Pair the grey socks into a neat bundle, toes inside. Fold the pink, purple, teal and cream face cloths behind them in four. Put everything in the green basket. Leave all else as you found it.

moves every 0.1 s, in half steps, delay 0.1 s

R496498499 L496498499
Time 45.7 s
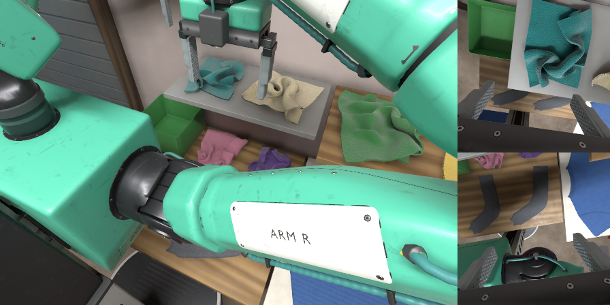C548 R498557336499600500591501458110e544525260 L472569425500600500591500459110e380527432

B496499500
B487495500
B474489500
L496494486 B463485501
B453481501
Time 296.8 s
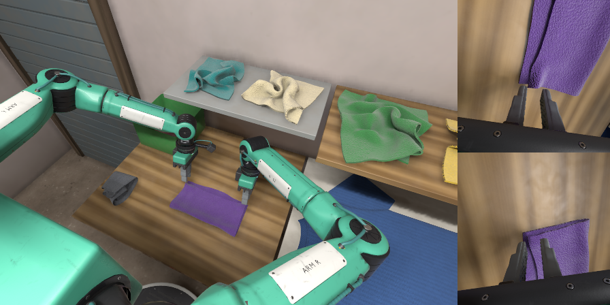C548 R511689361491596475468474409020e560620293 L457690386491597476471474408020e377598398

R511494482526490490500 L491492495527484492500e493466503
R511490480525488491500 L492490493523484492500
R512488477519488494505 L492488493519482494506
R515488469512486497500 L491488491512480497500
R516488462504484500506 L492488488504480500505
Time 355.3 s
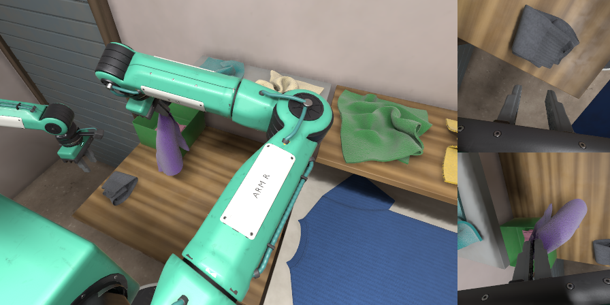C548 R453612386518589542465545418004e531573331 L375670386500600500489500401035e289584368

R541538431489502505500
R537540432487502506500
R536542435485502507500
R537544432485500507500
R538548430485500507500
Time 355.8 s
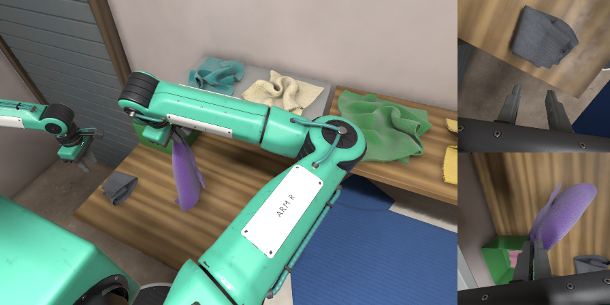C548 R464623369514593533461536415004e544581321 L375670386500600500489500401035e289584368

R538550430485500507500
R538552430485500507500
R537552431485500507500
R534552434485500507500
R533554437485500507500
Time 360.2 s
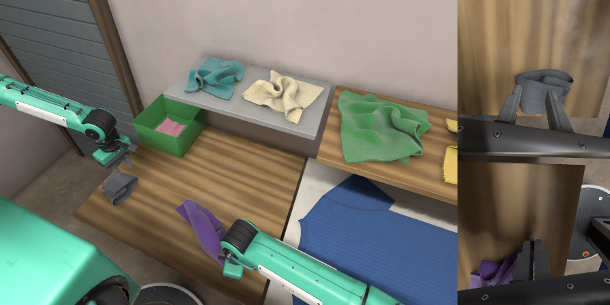C548 R499689306491600503478501402004e574609248 L408672381500600500443500418035e320582390

R499498498505484506500 L575506477501536497500e588500528
R497498499507484506500 L576506474501536497500
R499498498507484506500 L573508471500534500500
R499498498506486504500 L571508468500534500500
R499498498506486504500 L569508464500536500500
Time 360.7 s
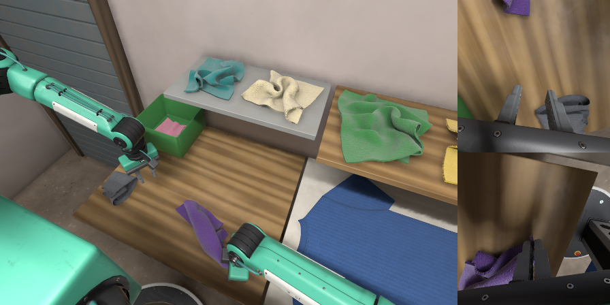C548 R499689306484598507492506400004e574607243 L429675375499600500418499442035e345583398

R499498498504486505500 L568508465500536500500
R497498499504488505500 L568510465501536502500e593506502
R497498499506488504500 L568510467501536502500e593502497
R497498499507486506500 L570510466499536503500
R499500498507486506500 L569510464499536503500
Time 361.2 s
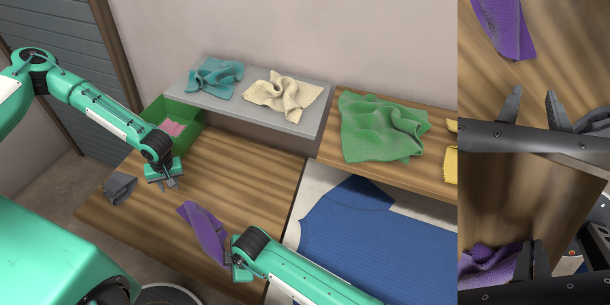C548 R499689306479597510504511401004e574605240 L449678365497600500404497474035e370584399

R499498498506488504500 L568510465500536500500
R497498497506488504500 L568512465500536500500
R495498498506488504500 L566512466501534502500
R497498499504486505500 L568512465501536502500e581512474
R499498498504486505500e501490497 L568514465498536501500e576514470
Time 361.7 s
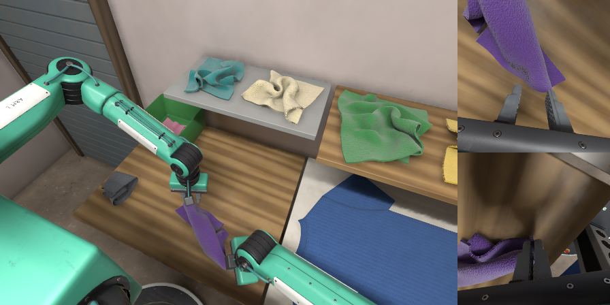C548 R499689306473596513515517403004e574604236 L468681356495600501400495508035e393589395

R497498499506488504500 L560512468498532501500
R496498502505490502500 L549508473500526500500
R495500498503494501500 L533508481502518499500
R497498499501496502500 L521502488502512499500
R497498499 L508500494
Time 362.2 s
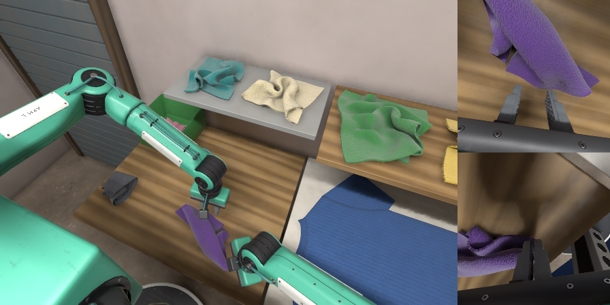C548 R499689306469594514523521405004e574603235 L483685349494600502406493532035e410593388

hold
hold
hold
hold
R497498499 L496498500
L494498501
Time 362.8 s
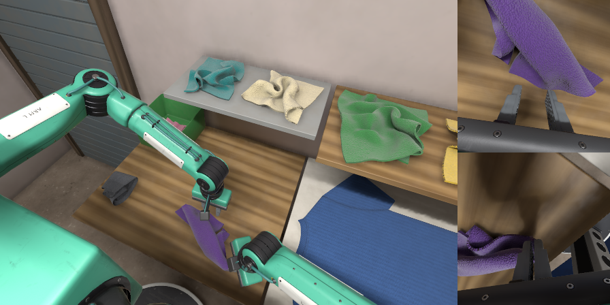C548 R499689306469594513524521405004e574602235 L484685349494600503406493533035e411593387

hold
hold
hold
L501500497
L504504494500498500500
L508510490499494503500
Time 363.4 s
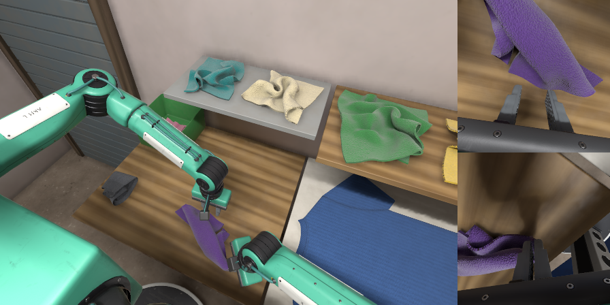C548 R499689306469594513524521405004e574602235 L484685349494600503406493533035e411593387

L514514487500492504500
R497498499 L516520486502492504500
L515524484501492502500
L508528490501494502500
L505530496501496502500e518518485
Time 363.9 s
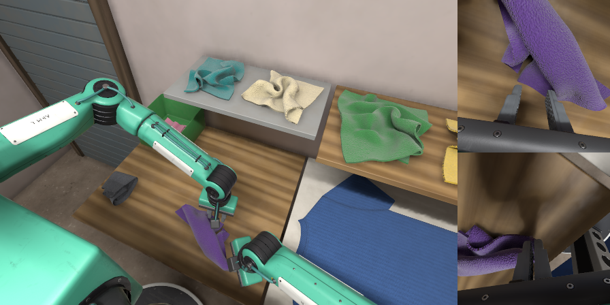C548 R499689306469594513524521405004e574602235 L488691345490600502404490526035e416598383

L501528497
L501524497
L497518499
L497510499
L497504499
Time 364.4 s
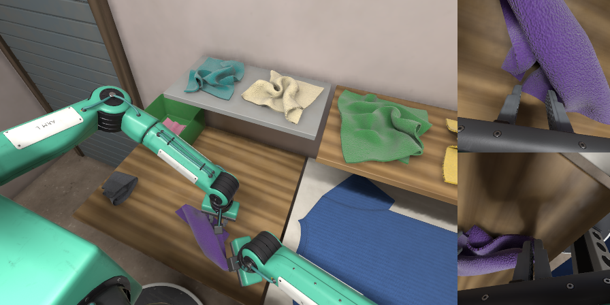C548 R499689306469594513524521405004e574602235 L488698345489599502404489525035e419602381

hold
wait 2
L498500501
L498502501
L497504499
L497504499
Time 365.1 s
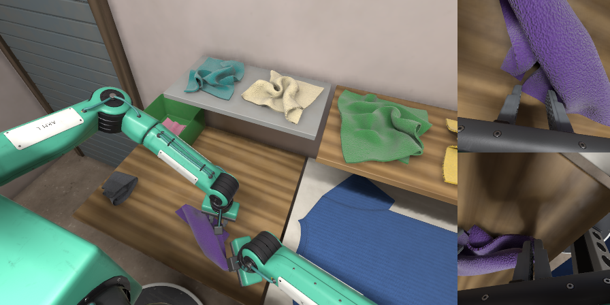C548 R499689306469594513524521405004e574602235 L488698345490599502404489525035e419603381

L497504499
L497504499
hold
L497504499
hold
hold
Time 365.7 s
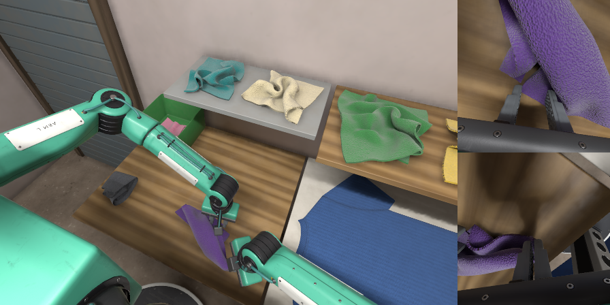C548 R499689306469594513524521405004e574602235 L488700345490599502404490525034e419604380

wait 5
L496502500500498500492
hold
hold
L497504499
L497504499500500500493
hold
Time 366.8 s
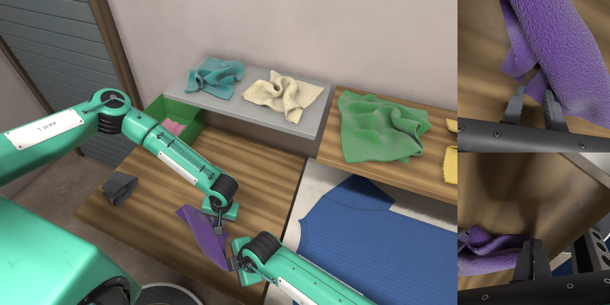C548 R499689306469594513524521405004e574602235 L488700345490599502404490525026e419604381

L496502500
hold
L496504500501500502493
hold
hold
hold
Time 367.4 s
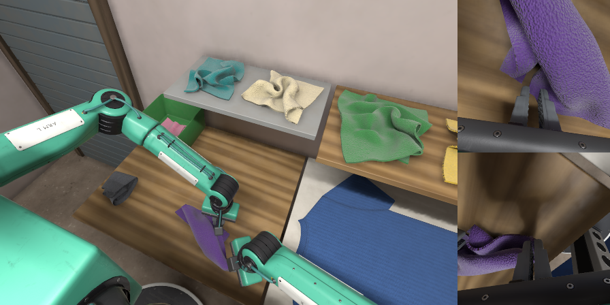C548 R499689306469594513524521405004e574602235 L488700345490599502404489525013e419604380

L496504500500500500493
L496504500500500500493
hold
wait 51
R499496503 L494496501500498500500
R501492506499504498500 L491488504502496499500
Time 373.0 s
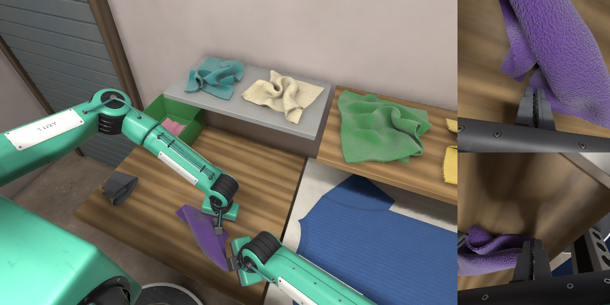C548 R499689306469594513524521405004e574602235 L488700345490599502404490524004e419604381

R503484512498508496500 L488474512501492497495
R505478515496510495500 L483460516500486496500
R507472521496512495500 L479450522500482496500
R506476519496510495500 L481456517499486498500
hold
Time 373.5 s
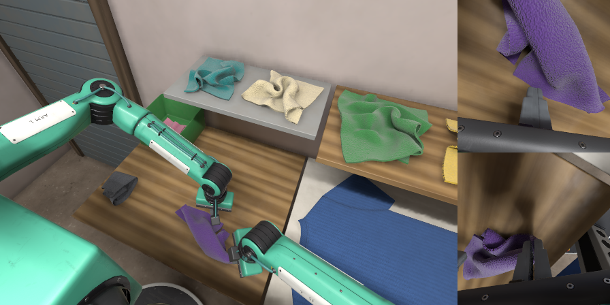C548 R501684311473595513516517403004e575602237 L485691349492600501401492513000e413599385

L496496500
R499500498500502500500
hold
hold
L497498499500502500510
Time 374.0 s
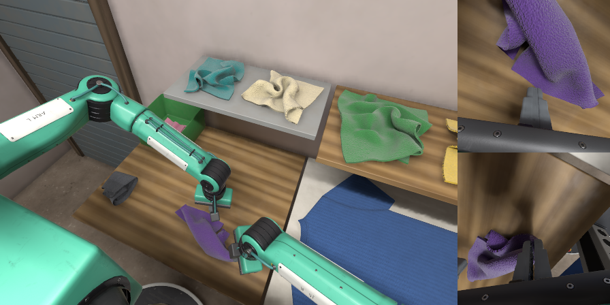C548 R502683311474596512514516402004e575601238 L484689350492600501401492512000e411598386

L498498496499506498511
L499500494498512496500
L499500494500518496511
L499502494500522496500
L499504492499524494512
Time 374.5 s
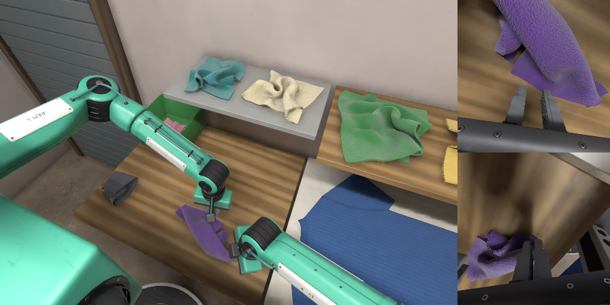C548 R501683311474596512514516402004e575601238 L484690349494600501403494523022e411598386

L499508492498526495500
L499510492498526495500
L499514492500526496500
L498518490500524496504
L499520492499520498500
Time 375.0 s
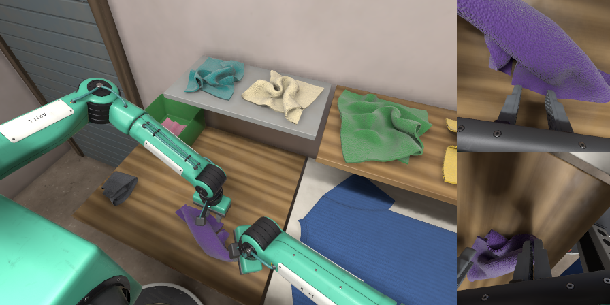C548 R501683311474596512514516402004e575601238 L485693347499600501411499546038e410600387

L498522495499516498500e506510495
L498518495499512498500
L497510497
L497502499500502500500
hold
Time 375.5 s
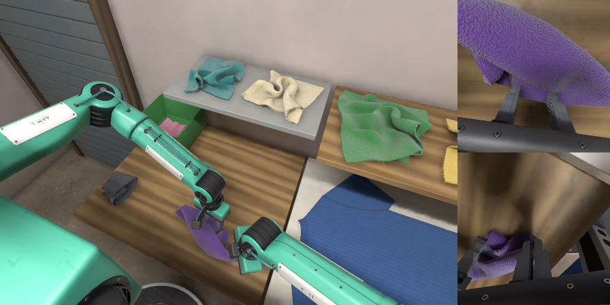C548 R502683311474596512514516402004e575601238 L484698346500600500417500556038e411602386

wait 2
L497500499
L497502499
L497504499
L497504499
L497504499
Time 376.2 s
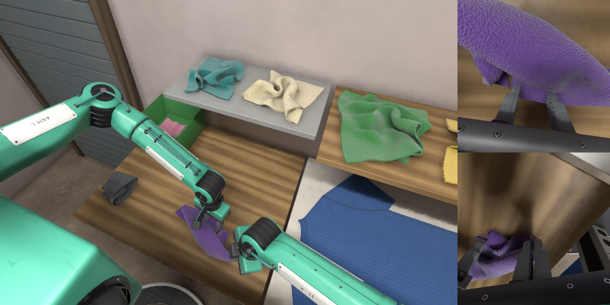C548 R501683311474596512514516402004e575601238 L484698346500600500417500556038e411602386

L499504498
hold
L498502501500500500497
L498504501499500498509
hold
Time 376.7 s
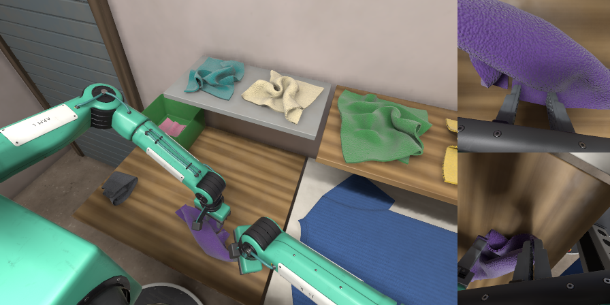C548 R501683311474596512514516402004e575601238 L485700346500600500417500556035e411603385

hold
hold
L497504499
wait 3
L496504500500500500494
hold
hold
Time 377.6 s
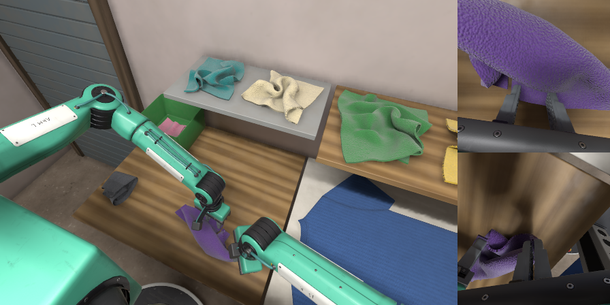C548 R501684311474596512514516402004e575601238 L485700346500600500417500556036e411604385

L497502499
L497502499500500500494
L497504499
hold
hold
L497504499500500500494
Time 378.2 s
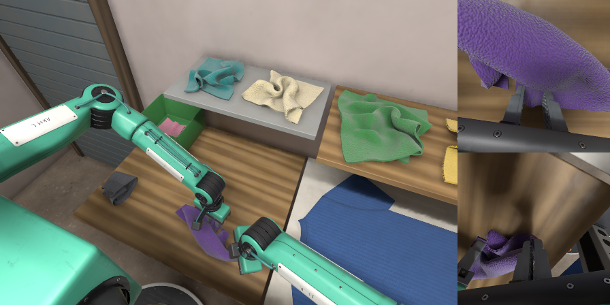C548 R501683311474596512514516402004e575601238 L485700346500600500417500556026e411604385

hold
hold
hold
L497502499500500500493
hold
L497504499
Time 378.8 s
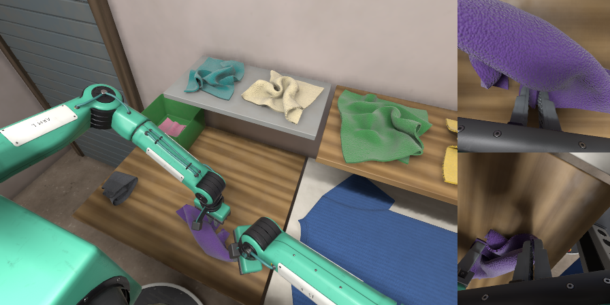C548 R501683311474596512514516402004e575601238 L485700346500600500417500556013e411604385

hold
L497504499500500500493
L497504499500500500493
hold
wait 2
L497502499500500500490
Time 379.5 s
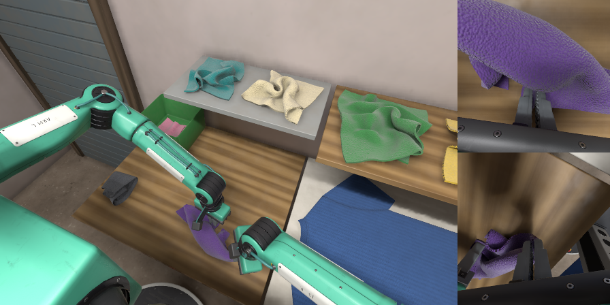C548 R501683311474596512514516402004e575601238 L485700346500600500417500556006e411604385

hold
L496504500
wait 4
R500496500 L496498502500498500500
R501492502500502500500 L495488502500494500500
R503486503501504497500 L494474505500486500500
R504480505501506497500 L493458508500482500500
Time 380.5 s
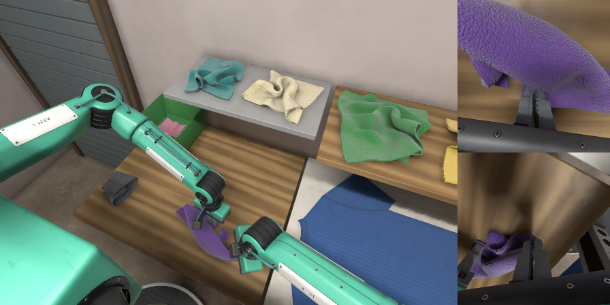C548 R502683311474596512514516402004e575601238 L484699346500600500416500555004e410603386

R506474508501508497500 L490448511500478500500
R507472510503508497500 L488446512502474499500
R507470515502510495500 L487448515501470497500
R506470517502510495500 L487452515500470496500e477474513
R504470518502510495500 L486456517500468496500e474472514
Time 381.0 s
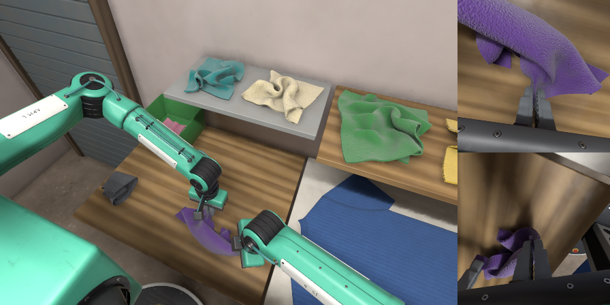C548 R504676314478596516507518402004e575599237 L482686349501600501406501535004e405596389

R503470521503512497500 L485456516499468494500e470472516
R503470521503512497500e501500513 L483460516499470494500
R503468521502510495500e504486518 L482460519500470496500
R502468523502510495500 L482462519500468496500
R500470524503510497500 L480466518500468496500
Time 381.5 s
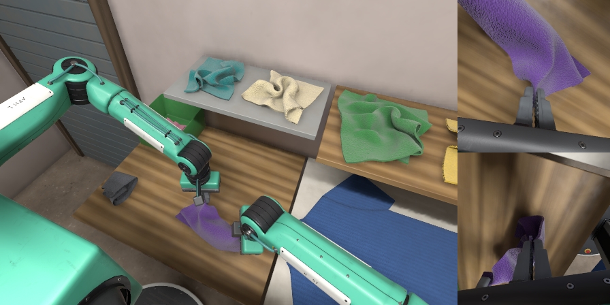C548 R506668320484597519498519402004e575597241 L479674354506600502400506506004e397587393

R501466526502510495500 L480462520500468496500
R499468527502512495500 L480462520499470494500
R500466529503512497500 L480464520499470494500
R500466529503510497500 L479462522500468496500
R500466529502510495500 L479460522500468496500
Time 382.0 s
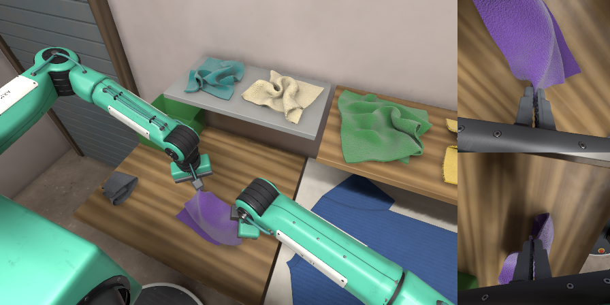C548 R507660327490597522489521403004e576596247 L474665360511599504404511476004e388583396

R500466529502512495500 L479460521500470496500
R501464530502512495500 L479460522502470495500
R500462533502512495500 L479460522504468494500
R498462534502512495500 L480458524506468495500
R499462538504512494500 L480458524506470495500
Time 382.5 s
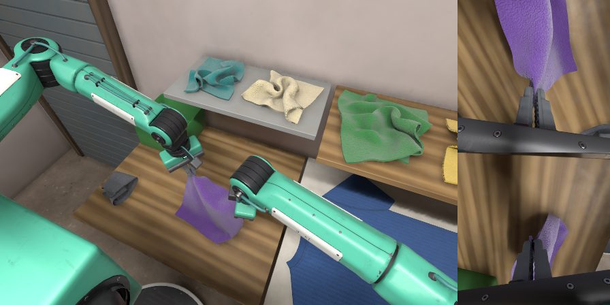C548 R507650336496597525480523405004e576594257 L469654366514599509415517449004e379577398

R498462538504512494500e495482546 L480458524505470496500
R496462539502514495500e494480549 L479458527505470496500
R495460542502514495500e491480552 L478456525506468493500
R494460545504512494500 L477456526506468493500
R494460545504512494500 L477458528506470495500
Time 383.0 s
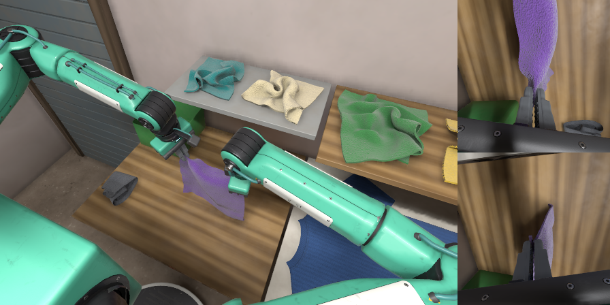C548 R507640347505596527470527408004e574589270 L464642374515597519435524428004e371569398

R496458544503512497500 L479456527506470495500
R497462541503512497500 L479462522505474496500
R494468536503510497500 L482466519505478496500
R494478525503506497500 L487476515503484497500
R496486515501504497500 L493486508502490499500e497486497
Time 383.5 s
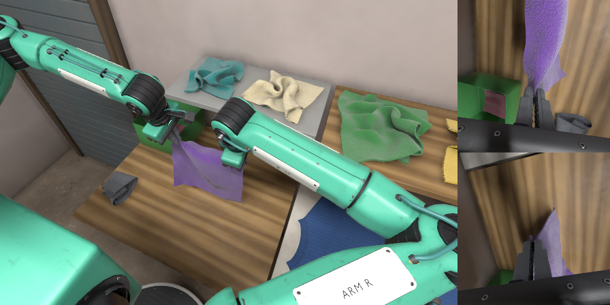C548 R506630358511595528462530413004e570584282 L459632381514595527456530415004e365564397

R498492505 L496492502502494499500e499490498
hold
hold
hold
hold
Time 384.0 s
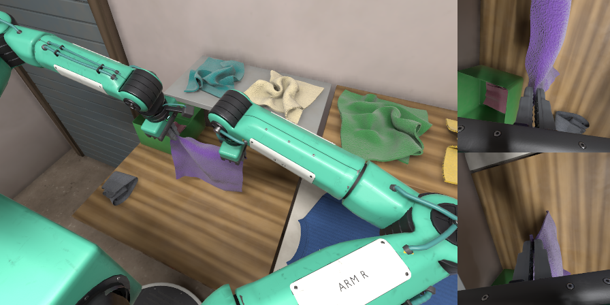C548 R506629361513595528461531413004e569583284 L458630382513595529461532413004e364562396

hold
hold
hold
hold
hold
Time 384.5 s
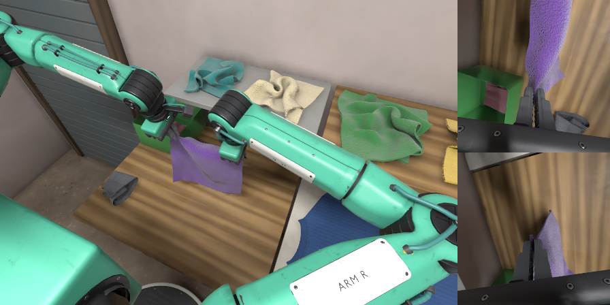C548 R506629361513595528461531413004e569583284 L458630382513595529461531413004e364562396

hold
hold
hold
hold
hold
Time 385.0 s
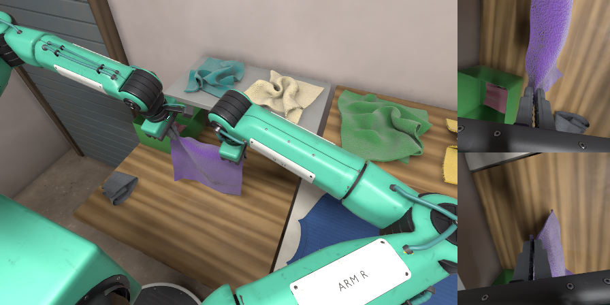C548 R506629361513595528461531413004e569583284 L458630382513595529461531414004e364562396

hold
hold
hold
hold
hold
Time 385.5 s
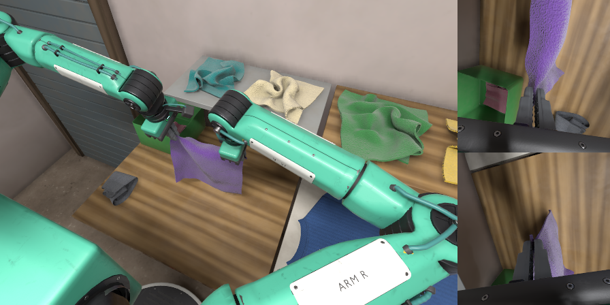C548 R506629361513595528461531413004e569583284 L458630382513595529461531414004e364562396

hold
hold
hold
hold
hold
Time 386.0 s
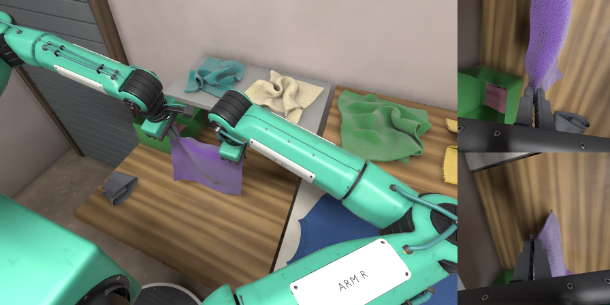C548 R506629361513595528461531413004e569583284 L458630382513595529461531414004e364562396

hold
hold
hold
hold
hold
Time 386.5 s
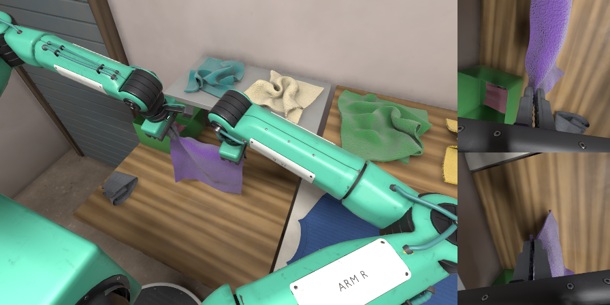C548 R506629361513595528461531413004e569583284 L458630382513595529461531414004e364562396

hold
hold
hold
R505498506504500498500 L502500510502500499500
R513500518507500497500 L505500522505500498500
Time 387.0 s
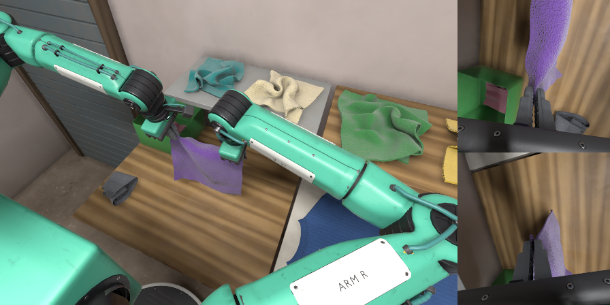C548 R506629361513595528461531413004e569583284 L458630382513595529461531413004e364562396

R518504529513500494500 L510506533511500495500
R519512531516500493500 L510514537516500493500
R511530515515500493500 L504532518514498492500
R499546492 L493548494
R483554464498500501500 L482554466498500501500
